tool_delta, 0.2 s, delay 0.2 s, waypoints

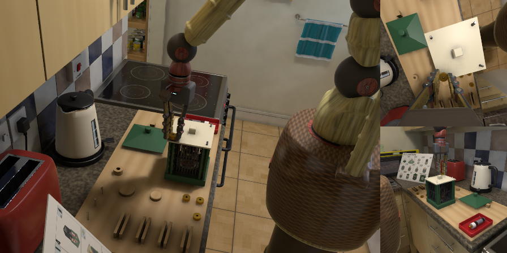R 15 629 940, 0 100 0, 92 0 -40, 22. Camera 1738, 6 54 84, 99 -11 0

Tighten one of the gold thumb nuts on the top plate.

R500499499500499558490
